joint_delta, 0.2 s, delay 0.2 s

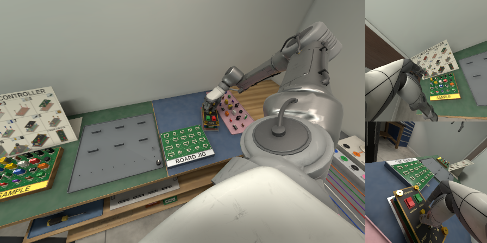R joints 67 92 -121 78 -7 56 48, 462 -556 75, 1 5 -100, 22 97 5, 10, tips 15 32 135, 16 69 136, 7 47 79, -11 43 71. L joints 51 73 -16 127 73 -99 54, 579 344 417, 0 0 -100, -100 0 0, 104, tips 9 10 133, 25 -112 135, 6 -113 135, -11 -113 131. Torso joints 826. Base. Head -39 48. Camera 116 -51 643, 51 -42 -75, -63 -77 0

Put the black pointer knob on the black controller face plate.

R525521504511473514529499t500501500i500500500m501500501r500500500 E501500
